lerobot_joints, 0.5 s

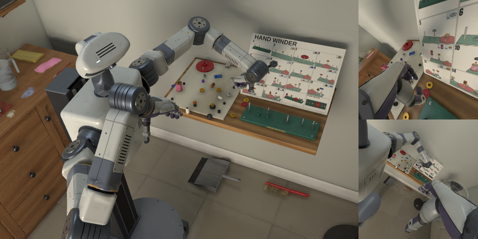R joints -66 130 126 118 -48 89 -172, 299 -118 458, -1 0 -100, 18 98 0, 96, tips 15 -12 123, 21 106 124, 4 106 125, -13 107 122, -28 104 102. L joints 103 73 -120 95 76 -106 163, 416 548 78, 6 7 -100, 77 -64 0, 11, tips 17 -28 105, 18 -64 105, 6 -43 72, -10 -40 65, -21 -39 58. Torso joints 694. Base. Camera 680 -744 1186, -32 64 -70, 93 36 -9
{"right_j1.pos": -66.4, "right_j2.pos": 129.7, "right_j3.pos": 125.9, "right_j4.pos": 118.1, "right_j5.pos": -48.5, "right_j6.pos": 88.5, "right_j7.pos": -172.3, "right_grip.pos": 100, "right_thumb_x.pos": 15.0, "right_thumb_y.pos": -12.0, "right_thumb_z.pos": 123.1, "right_index_x.pos": 21.1, "right_index_y.pos": 105.6, "right_index_z.pos": 124.2, "right_middle_x.pos": 4.0, "right_middle_y.pos": 106.3, "right_middle_z.pos": 125.3, "right_ring_x.pos": -12.5, "right_ring_y.pos": 106.7, "right_ring_z.pos": 121.6, "right_little_x.pos": -28.1, "right_little_y.pos": 104.4, "right_little_z.pos": 102.2, "left_j1.pos": 102.8, "left_j2.pos": 73.1, "left_j3.pos": -120.4, "left_j4.pos": 95.4, "left_j5.pos": 76.1, "left_j6.pos": -105.7, "left_j7.pos": 163.1, "left_grip.pos": 11, "left_thumb_x.pos": 17.1, "left_thumb_y.pos": -27.9, "left_thumb_z.pos": 104.6, "left_index_x.pos": 18.2, "left_index_y.pos": -63.6, "left_index_z.pos": 104.7, "left_middle_x.pos": 6.1, "left_middle_y.pos": -43.3, "left_middle_z.pos": 72.0, "left_ring_x.pos": -9.9, "left_ring_y.pos": -40.0, "left_ring_z.pos": 64.7, "left_little_x.pos": -21.3, "left_little_y.pos": -39.4, "left_little_z.pos": 58.1, "t1.pos": 694.2, "forward.pos": 0.0, "left.pos": 0.0, "turn_left.pos": 0.0}

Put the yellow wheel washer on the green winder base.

{"right_j1.pos": -66.4, "right_j2.pos": 129.6, "right_j3.pos": 125.9, "right_j4.pos": 118.1, "right_j5.pos": -48.4, "right_j6.pos": 88.5, "right_j7.pos": -172.3, "right_grip.pos": 100, "right_thumb_x.pos": 14.9, "right_thumb_y.pos": -12.0, "right_thumb_z.pos": 123.1, "right_index_x.pos": 21.1, "right_index_y.pos": 105.6, "right_index_z.pos": 124.3, "right_middle_x.pos": 3.9, "right_middle_y.pos": 106.3, "right_middle_z.pos": 125.3, "right_ring_x.pos": -12.6, "right_ring_y.pos": 106.7, "right_ring_z.pos": 121.6, "right_little_x.pos": -28.2, "right_little_y.pos": 104.3, "right_little_z.pos": 102.2, "left_j1.pos": 95.3, "left_j2.pos": 70.8, "left_j3.pos": -121.5, "left_j4.pos": 88.9, "left_j5.pos": 76.9, "left_j6.pos": -97.7, "left_j7.pos": 165.3, "left_grip.pos": 20, "left_thumb_x.pos": 16.5, "left_thumb_y.pos": -22.5, "left_thumb_z.pos": 106.1, "left_index_x.pos": 16.7, "left_index_y.pos": -71.4, "left_index_z.pos": 107.8, "left_middle_x.pos": 6.1, "left_middle_y.pos": -43.3, "left_middle_z.pos": 74.5, "left_ring_x.pos": -9.9, "left_ring_y.pos": -40.0, "left_ring_z.pos": 66.4, "left_little_x.pos": -21.2, "left_little_y.pos": -39.5, "left_little_z.pos": 58.9, "t1.pos": 694.3, "forward.pos": 0.0, "left.pos": -0.1, "turn_left.pos": 0.0}
